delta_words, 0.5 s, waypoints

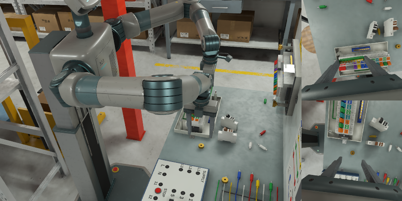R 128 871 894, 0 100 0, 94 0 -33, 79. L 211 857 1170, 1 100 0, -30 0 -95, 99. Base. Camera 977, -6 61 79, 100 9 0

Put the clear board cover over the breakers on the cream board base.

R right 29 near 140 cw 1 open 7 L left 113 down 33 near 20 cw 2 tipleft 1 close 13 B500500500
